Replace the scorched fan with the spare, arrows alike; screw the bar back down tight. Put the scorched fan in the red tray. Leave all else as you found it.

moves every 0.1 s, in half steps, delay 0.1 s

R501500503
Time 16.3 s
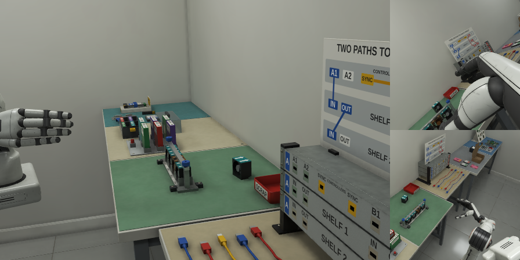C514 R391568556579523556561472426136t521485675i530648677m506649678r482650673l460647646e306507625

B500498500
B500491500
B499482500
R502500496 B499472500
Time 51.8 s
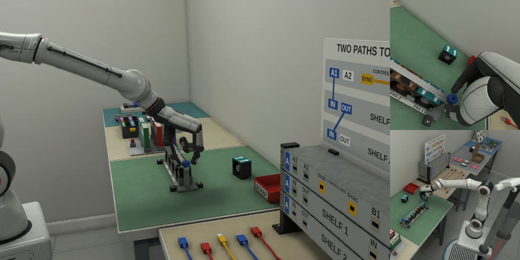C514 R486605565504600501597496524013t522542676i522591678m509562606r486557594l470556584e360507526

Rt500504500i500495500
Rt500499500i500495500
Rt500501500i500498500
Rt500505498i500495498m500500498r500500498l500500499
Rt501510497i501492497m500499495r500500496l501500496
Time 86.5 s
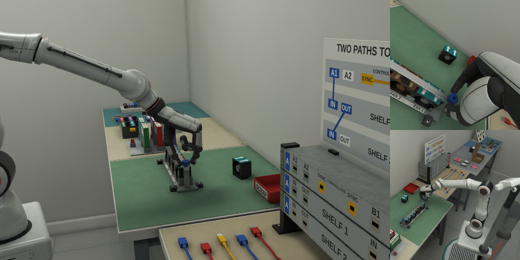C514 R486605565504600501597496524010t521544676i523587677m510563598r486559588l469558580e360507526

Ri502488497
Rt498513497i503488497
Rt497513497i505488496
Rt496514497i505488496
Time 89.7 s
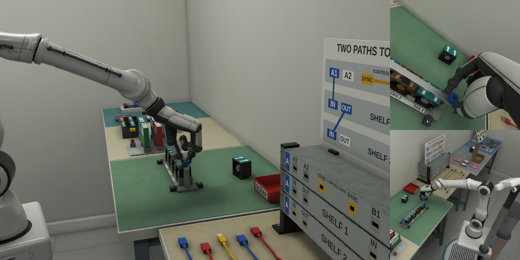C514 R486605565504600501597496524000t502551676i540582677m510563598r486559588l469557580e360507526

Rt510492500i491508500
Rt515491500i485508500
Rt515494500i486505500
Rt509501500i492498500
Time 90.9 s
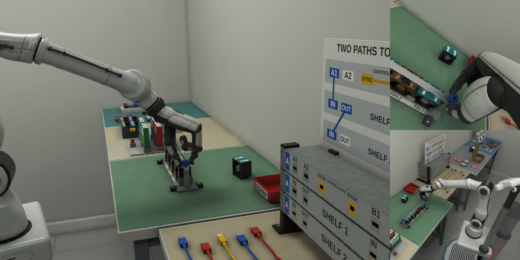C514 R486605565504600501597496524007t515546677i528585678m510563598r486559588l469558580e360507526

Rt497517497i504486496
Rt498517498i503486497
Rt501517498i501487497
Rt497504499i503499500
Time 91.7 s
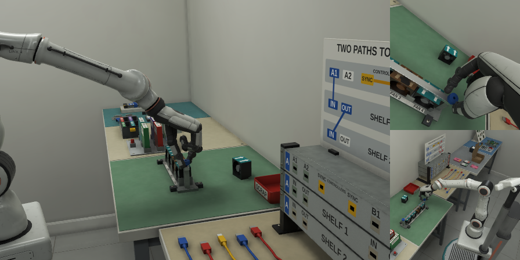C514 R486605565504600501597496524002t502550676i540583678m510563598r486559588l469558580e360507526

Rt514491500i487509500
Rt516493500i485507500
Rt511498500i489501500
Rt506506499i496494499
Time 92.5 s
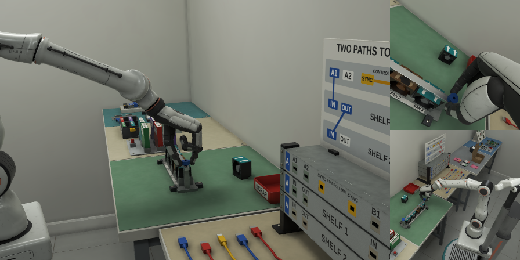C514 R486605565504600501597496524009t520545677i522587678m510563598r486559588l469557580e360507526

Rt497513497i505488497
Rt496514497i506487496
Rt496515497i505487496
Rt497516497i504486496
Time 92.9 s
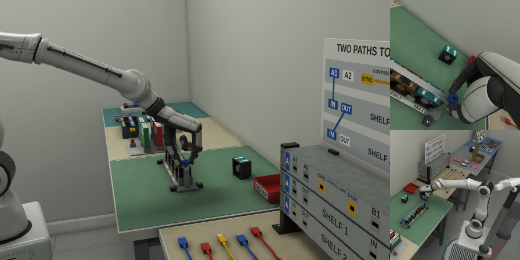C514 R486605565504600501597496524006t513546676i529584678m510563598r486559588l469558580e360507526

Rt498517498i503486497
Rt500517498i502487497
Ri500488497
Rt497502500i504501500
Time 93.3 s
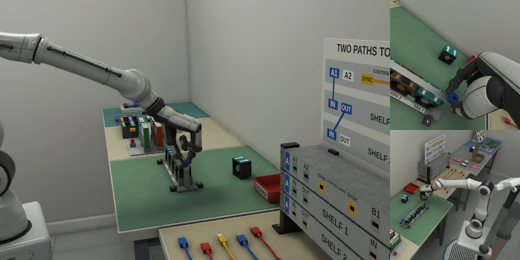C514 R486605565504600501597496524000t505552677i536579678m510563598r486559588l469557580e359507526

Rt496499500i505504500
Rt497498500i503505500
Rt503494499i497507500
Rt511491500i489508500
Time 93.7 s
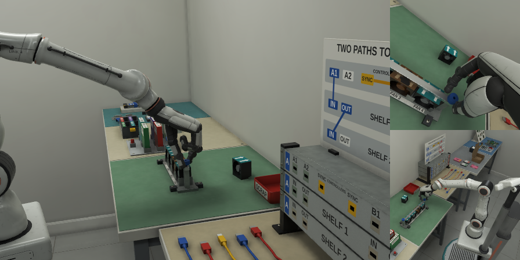C514 R486605565504600501597496524003t503549677i539584678m510563598r486559588l469557580e360507526

Rt516491500i485508500
Rt514496500i487504500
Rt508503499i493497499
Rt504510498i499490498
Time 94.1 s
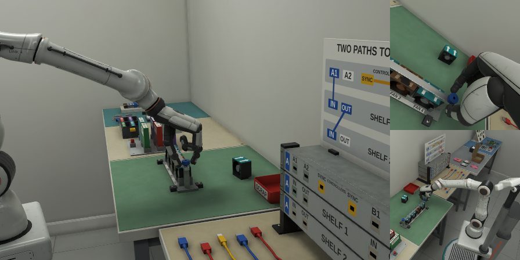C514 R486605565504600501597496524013t520543676i522591677m510563598r486559588l469557580e360507526

Rt502514498i501486498
Rt499512498i502488498
Rt498512497i503488497
Rt497513497i504488497
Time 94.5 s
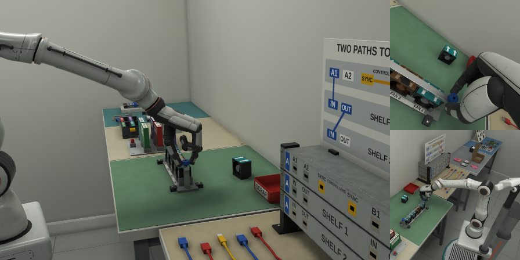C514 R486605565504600501597496524008t519545677i523586678m510563598r486559588l469557580e360507526

Rt497514497i505488496
Rt497515497i505487496
Rt497516497i505487496
Rt498516498i503487497
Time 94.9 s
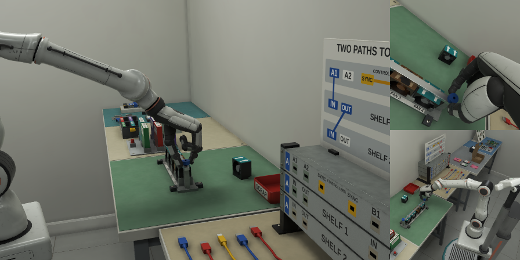C514 R486605565504600501597496524005t511547677i531584678m510563598r486559588l469558580e360507526

Rt500517498i502486497
Rt502516498
Rt497504499i504499500
Rt496500499i505503500
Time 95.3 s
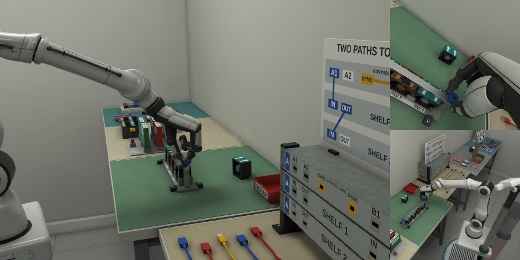C514 R486605565504600501597496524000t505551677i536579678m510563598r486559588l469558580e359507526

Rt496499499
Rt501496500i500506500
Rt508493500i492508500
Rt515491500i486509500
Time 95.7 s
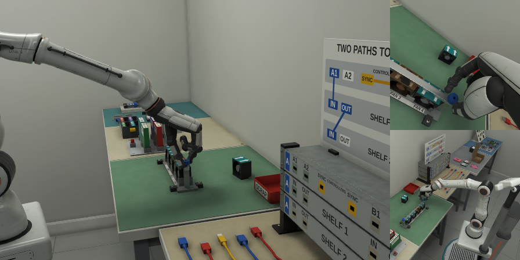C514 R486605565504600501597496524006t505547677i537586678m510563598r486559588l469557580e360507526

Rt515493500i485506500
Rt510499500i491500500
Rt505507499i497492499
Rt503514498i501487498
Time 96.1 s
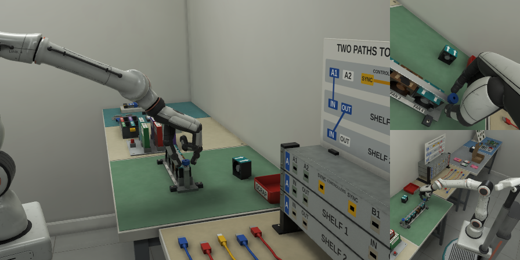C514 R486605565504600501597496524011t521543676i522589678m510563598r486559588l469557580e360507526

Rt499513497i502487497
Rt498512497
Rt498512497i503488497
Rt497513497i504488496
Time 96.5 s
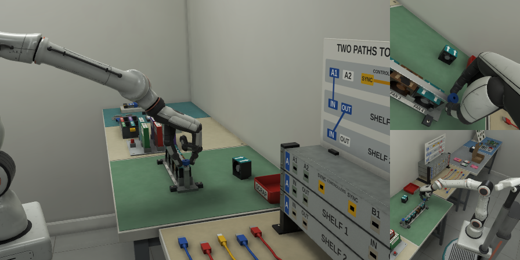C514 R486605565504600501597496524008t519545677i524586678m510563598r486559588l469557580e360507526

Rt496514497i505487496
Rt496515497i505487496
Rt497517498i504487497
Ri503486497
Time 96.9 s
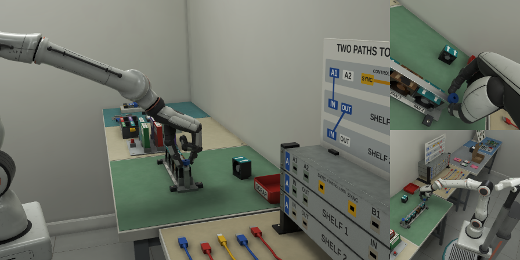C514 R486605565504600501597496524004t510547677i532583678m510563598r486559588l469558580e360507526

Rt501517498i502487497
Rt497505499i504498500
Rt496502499i504501500
Rt495500499i504504500
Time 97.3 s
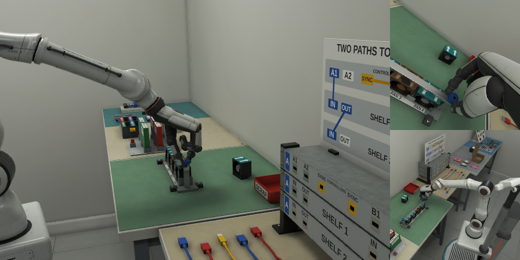C514 R486605565504600501597496524000t505550677i538580678m510563598r486559588l469557580e359507526

Rt498498500i502505500
Rt505494500i496507500
Rt512491500i488508500
Rt516492500i484507500
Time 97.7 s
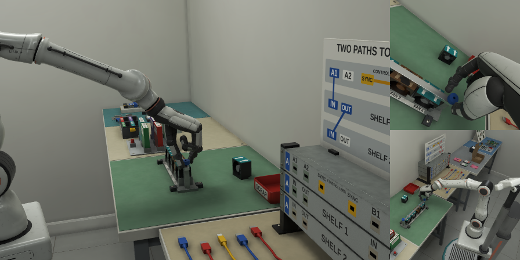C514 R486605565504600501597496524009t508545677i534588678m510563598r486559588l469557580e360507526

Rt513497500i488503500
Rt507504499i495496499
Rt503511498i500489498
Rt502514497i501486497
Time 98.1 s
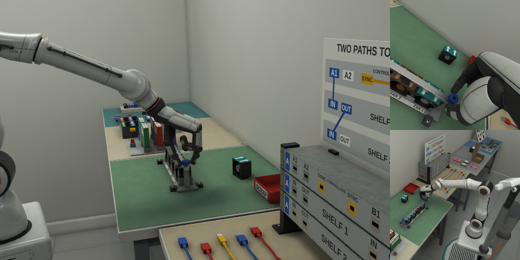C514 R486605565504600501597496524009t521544676i523587677m510563598r486559588l469557580e360507526

Rt499512497i502488497
Rt498512497
Rt497513497i504488497
Rt496514498i505488497
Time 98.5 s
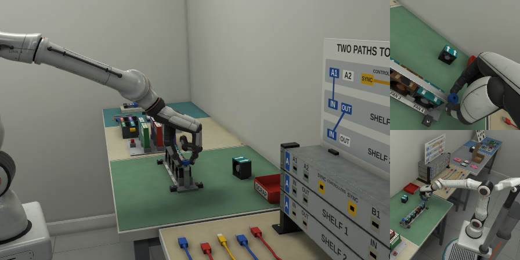C514 R486605565504600501597496524008t519545676i524586678m510563598r486559588l469557580e360507526

Rt496515498i506487497
Rt497516497i505487496
Rt498517497i503486496
Rt500517497i502487496
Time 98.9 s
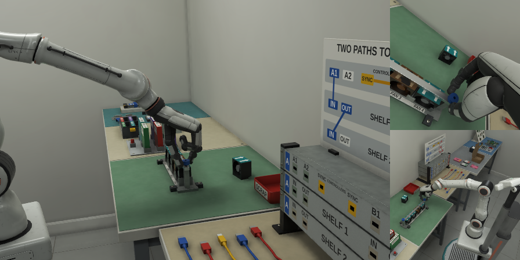C514 R486605565504600501597496524003t509548677i533582677m510563598r486559588l469557580e360507526

Rt501516498i500488497
Rt496503500i503500501
Rt495500500i504503501
Rt497499499i504504500
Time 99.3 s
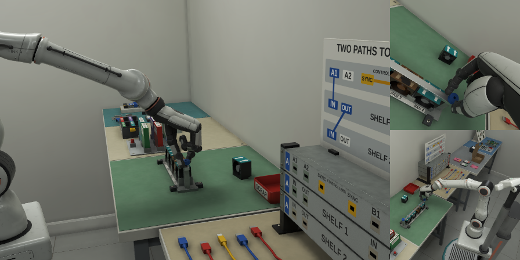C514 R486605565504600501597496524000t503551677i538580678m510563598r486559588l469557580e360507526

Rt502495500i499507500
Rt510492500i491509500
Rt515491500i485508500
Rt515494500i486505500
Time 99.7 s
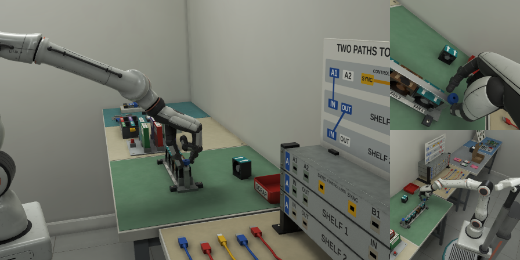C514 R486605565504600501597496524012t512544677i530590678m510563598r486559588l469557580e360507526

Rt509501499i492498499
Rt504509498i498491498
Rt502514497i501486497
Rt499513498i502488498
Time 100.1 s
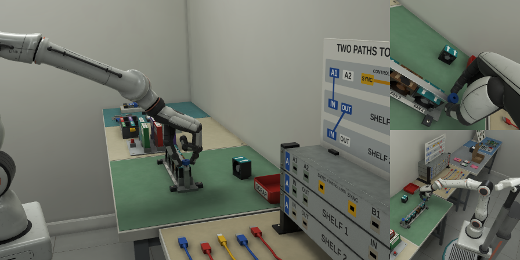C514 R486605565504600501597496524009t521545676i522587677m510563598r486559588l469558580e360507526

Rt498512497
Rt497513497i503488497
Rt496514497i504488496
Rt496515497i505487496
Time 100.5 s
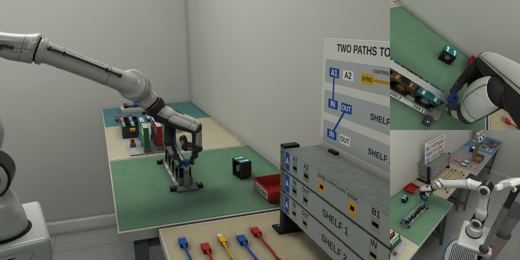C514 R486605565504600501597496524008t516545677i525586678m510563598r486559588l469557580e360507526

Rt497516497i505487496
Rt498517498i504487497
Rt500517498i503486497
Rt502516498i502487497
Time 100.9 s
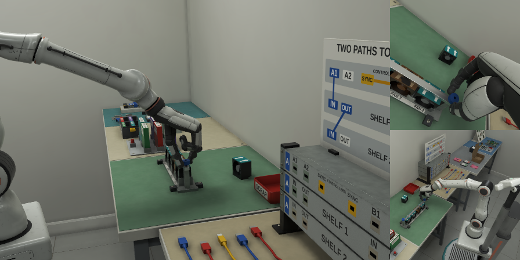C514 R486605565504600501597496524001t507550677i534581678m510563598r486559588l469557580e360507526

Rt498504499i504499500
Rt497500500i504502500
Rt496499500i504504500
Rt500497500i501505500
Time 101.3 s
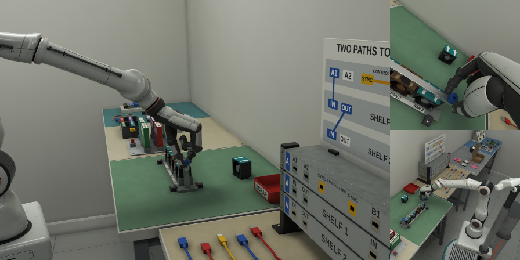C514 R486605565504600501597496524000t502551677i539581678m510563598r486559588l469557580e360507526

Rt507493500i494508500
Rt514491500i487509500
Rt516492500i485507500
Rt511498499i489501500
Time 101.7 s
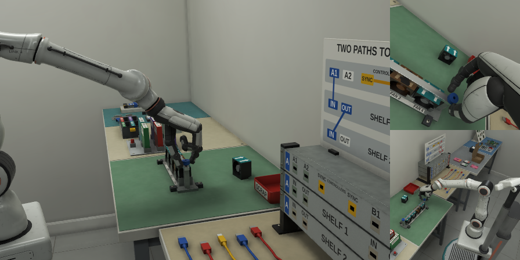C514 R486605565504600501597496524014t516542677i527591678m510563598r486559588l469557580e360507526

Rt506506499i496494499
Rt502512498i500487498
Rt501513497i501486497
Rt498512497i502488497
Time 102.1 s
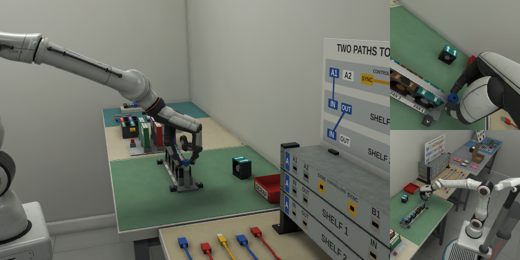C514 R486605565504600501597496524008t521545677i522587678m510563598r486559588l469557580e360507526

Ri503488497
Rt497513497i504488496
Rt497514497i505487496
Rt497515498i505487497
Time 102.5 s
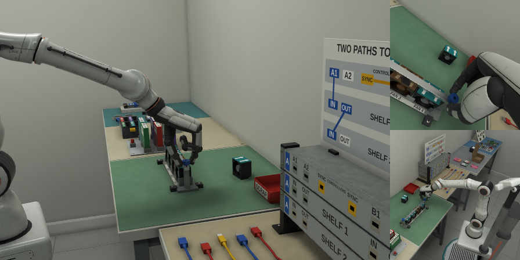C514 R486605565504600501597496524007t514546676i526585677m510563598r486559588l469557580e360507526

Rt498516498i505487497
Rt500517498i504487497
Rt501517498i502487497
Ri500488497
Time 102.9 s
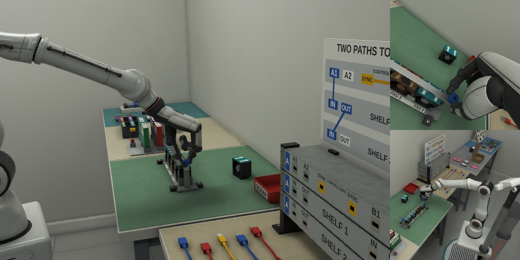C514 R486605565504600501597496524000t506551677i535579678m510563598r486559588l469557580e359507526

Rt504509499i500494498
Rt500502499i502501499
Rt497498499i505505500
Rt498497500i502506501
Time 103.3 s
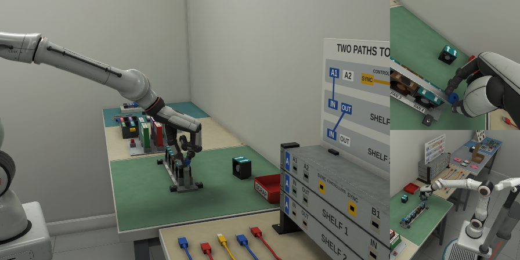C514 R486605565504600501597496524000t503552676i539580677m510563598r486559588l469557580e360507526

Rt504493500i496509501
Rt512491500i488509500
Rt517492500i485507500
Rt498501500i501499500
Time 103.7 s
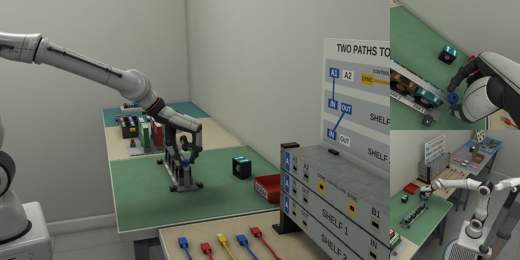C514 R486605565504600501597496524013t515543677i528591678m510563598r486559588l469557580e360507526

Rt501500500i499500500m500499504r500499502l500500501
Rt506498500i495502500m499499507r499500503l500500502
Rl500500502
Rr500500503l500499502
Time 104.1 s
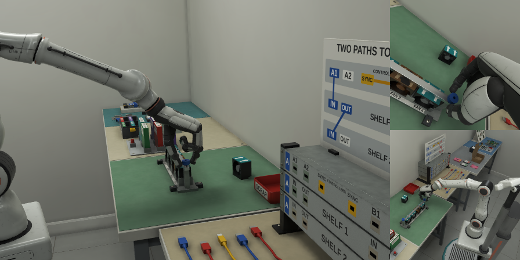C514 R486605565504600501597496524014t520541677i524592678m509561604r485559591l469557582e360507526

R498496499t502497500i498503500
R498490499i498502500r500499502l501499501
R500490500t500507500i499496500l501499502
Rt500507500r500499501
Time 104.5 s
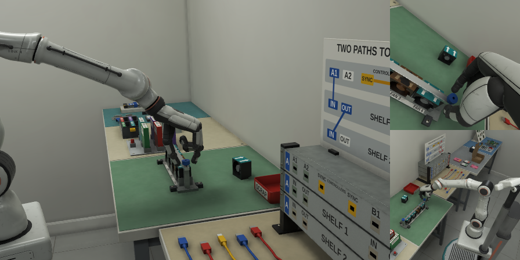C514 R486604565504600501597496524016t522540677i522593678m509562605r486558593l469556584e359507526

R498498499t500506500i500495500
Rt500500499i500495500
Ri500495500
Rt500503499i500498499
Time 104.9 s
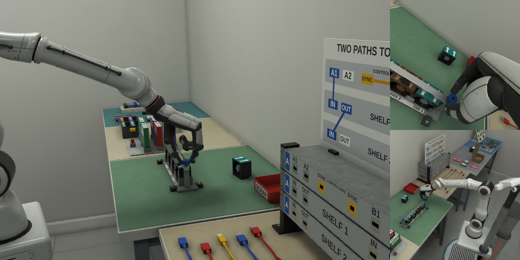C514 R486603565504600501597496524010t521543677i522588679m509562605r486557594l469556585e359507526

Rt500509498i500495498m500500498r500500498l501500498
Rt501510498i501495498m500500495r500500496l501501496
Ri501494498r500500496
Rm500500495r500500496l501501496
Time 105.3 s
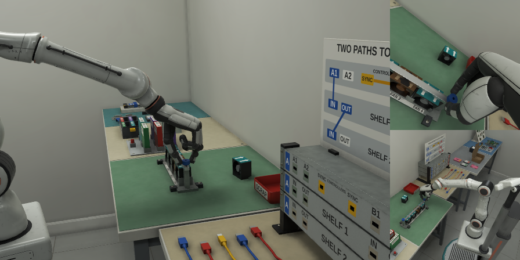C514 R486603565504600501597496524008t521545676i522588678m509562601r486557590l470556581e359507526

Ri501493498m500500496r500500496l501501497
Rt501509498m500500496r500501496l501501497
Rm500500496r500501496l500501497
Ri501492498m500500496r500501496l500501497
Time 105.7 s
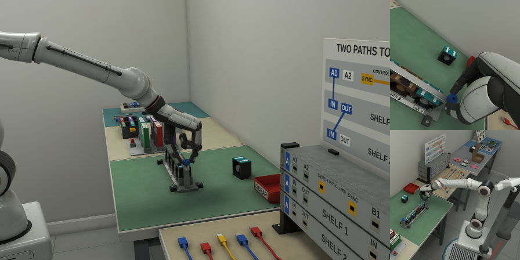C514 R486603565504600501597496524008t521546676i523587678m509562596r486558586l470558577e359507526

R500494500t501510498m500500496r500501496l500501497
R500490500m500500496r499501496l500501497
R500490500m500501496r499501497l500501497
R499492497t501511497i501490497r499502498
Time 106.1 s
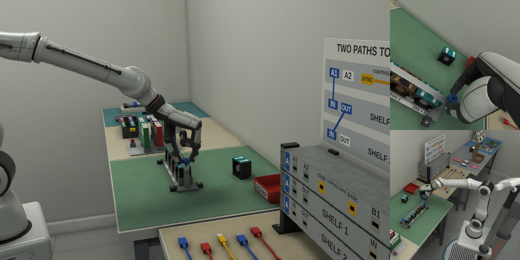C514 R486602565504600501597496524008t521546677i523588678m509563590r486559581l469559573e359507526

Rm500501498
R498498499r500502499
Rt501511497i501489497
hold
R499492493t501512497i501488497
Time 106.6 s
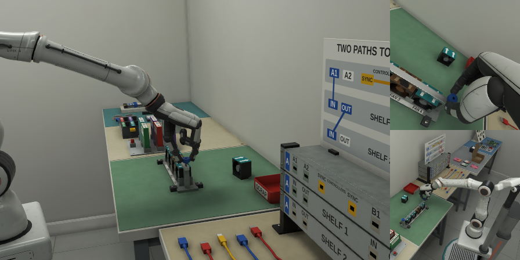C514 R486602565504600501597496524008t522546677i522588678m509564589r486561579l469560572e359507526

R500480482
R503482461
R503500434t501513496i502487496
R505532430
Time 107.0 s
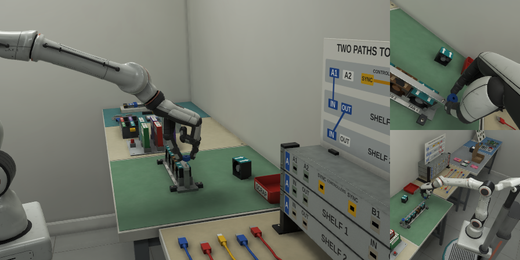C514 R487599559504600501597496524008t522547677i522588678m509564588r486561579l469560572e357507525

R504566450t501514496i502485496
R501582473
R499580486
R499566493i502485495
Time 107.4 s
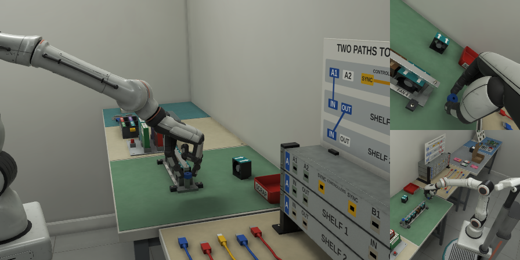C514 R488613549504600501597496524008t521547676i522587678m509563588r486561579l469560572e363507525

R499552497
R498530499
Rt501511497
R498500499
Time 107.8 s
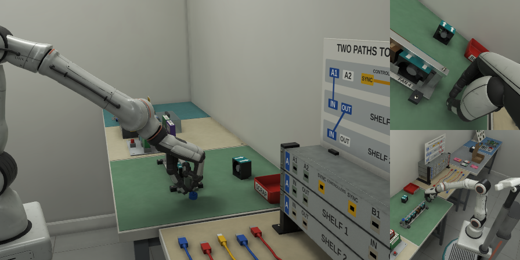C514 R488623549504600501597496524000t522558674i524576674m509563588r486561579l469560572e367508525

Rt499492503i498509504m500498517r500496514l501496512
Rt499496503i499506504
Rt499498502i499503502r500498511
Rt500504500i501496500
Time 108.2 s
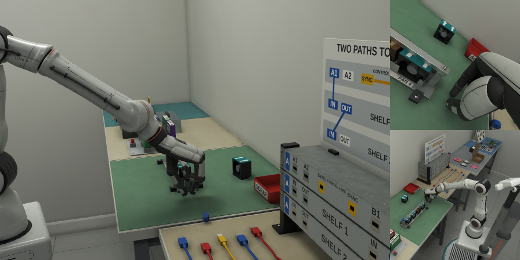C514 R488623549504600501597496524000t521553676i523583678m509561604r486557592l470555583e366508525

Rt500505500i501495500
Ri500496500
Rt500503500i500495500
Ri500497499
